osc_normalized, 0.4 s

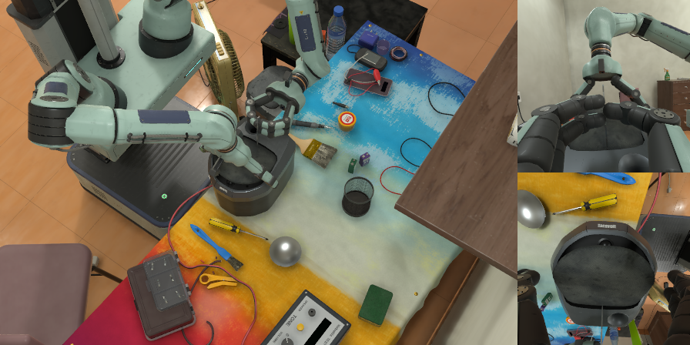R 544 -99 847, 0 21 -98, -100 -1 0, 152, tips 0 -112 163, 15 110 165, -15 111 165. L 542 -6 912, 1 -99 14, -100 -1 -1, 0, tips 0 11 158, 15 -7 160, -15 -7 160. Camera 1104 -688 2341, -30 35 -89, 82 58 -4

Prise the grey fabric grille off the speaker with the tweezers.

[0.002, -0.044, 0.048, -0.289, 0.001, -0.001, -1.00, 0.000, 0.037, 0.027, 0.000, -0.033, 0.024, 0.000, -0.050, 0.028, -0.001, -0.002, -0.007, 0.000, 0.000, 0.000, 1.00, 0.000, 0.000, 0.000, 0.000, 0.000, 0.000, 0.000, 0.000, 0.000]
